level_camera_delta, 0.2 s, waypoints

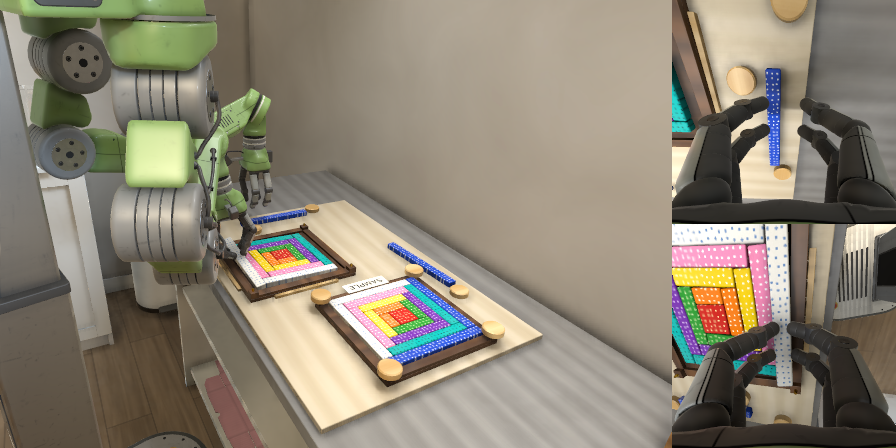R -204 535 983, 19 98 3, -85 17 -50, 7, tips 19 -12 144, 18 11 144, -18 15 146, -18 -17 146. L -197 516 1245, 0 100 0, -50 0 86, 33, tips 18 25 146, 18 -25 146, -18 -25 147, -18 25 146. Base. Camera 594, 2 42 91, 100 -5 0

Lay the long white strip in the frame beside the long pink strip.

R501502500501500501493t500505498i500492497m500486495r500516494 L500500500t500500501i500500500m500500500r500500500
